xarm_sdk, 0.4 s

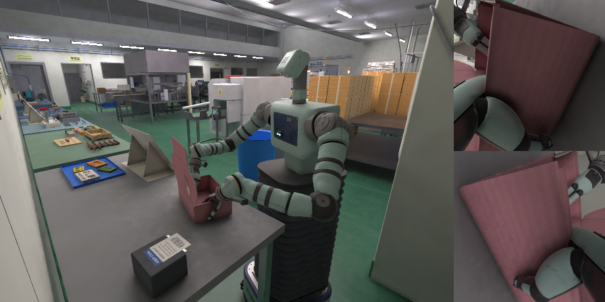R 525 -122 28, 51 2 -86, -7 100 -1, 4, tips 12 29 103, 17 45 102, 4 47 102. L 504 106 23, 50 5 -86, -10 100 1, 34, tips 13 -16 104, 18 -63 105, 3 -62 105. Base. Camera 701 859 545, -34 -89 -31, -93 36 -1
right.set_servo_cartesian([524.6, -121.6, 28.2, -179.1, 30.6, -175.8])
right.set_gripper_position(46)
right.move_thumb(12.2, 29.0, 102.8)
right.move_index(17.3, 45.3, 102.3)
right.move_middle(4.0, 46.6, 102.4)
left.set_servo_cartesian([503.9, 106.5, 23.4, 179.6, 30.5, -174.7])
left.set_gripper_position(362)
left.move_thumb(12.7, -15.6, 104.2)
left.move_index(17.8, -62.7, 105.0)
left.move_middle(3.4, -62.3, 105.1)
base.move(0.0, 0.0, 0.0)

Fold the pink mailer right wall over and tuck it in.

right.set_servo_cartesian([525.5, -120.8, 13.5, -180.0, 31.8, -175.3])
right.set_gripper_position(3)
right.move_thumb(14.6, 45.9, 95.8)
right.move_index(17.3, 41.6, 100.2)
right.move_middle(4.0, 45.6, 102.4)
left.set_servo_cartesian([505.2, 108.1, 16.0, 179.8, 32.0, -174.8])
left.set_gripper_position(352)
left.move_thumb(12.7, -16.6, 105.2)
left.move_index(17.7, -62.1, 105.0)
left.move_middle(3.4, -62.1, 105.3)
base.move(0.1, 0.0, 0.0)
